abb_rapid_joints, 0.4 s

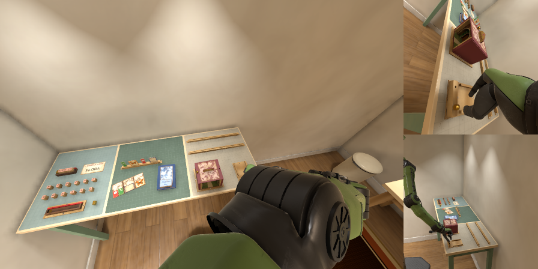R joints -41 47 68 15 13, 195 -540 67, 17 -40 -90, 92 38 1, 13, tips 15 27 124, 15 67 125, 6 43 74, -10 40 66. Torso joints 934. Base. Head -43 49. Camera 106 -54 886, 48 -45 -76, -68 -73 0
MoveAbsJ [-41.0,46.8,68.2,14.8,13.3], vmax, fine, tool0;
g_MoveTo 12.7;
Set_thumb [14.9,27.4,124.0];
Set_index [15.2,66.9,125.5];
Set_middle [6.4,43.3,74.0];
Set_ring [-9.8,40.1,66.1];
Set_torso [934.3];
Set_base [0.0,0.0,0.0];
Set_head [-43.2,49.1];

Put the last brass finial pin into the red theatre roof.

MoveAbsJ [-41.5,46.5,66.4,16.3,14.0], vmax, fine, tool0;
g_MoveTo 12.9;
Set_thumb [15.1,28.1,124.0];
Set_index [14.6,66.5,125.4];
Set_middle [6.4,43.5,74.2];
Set_ring [-9.8,40.1,66.2];
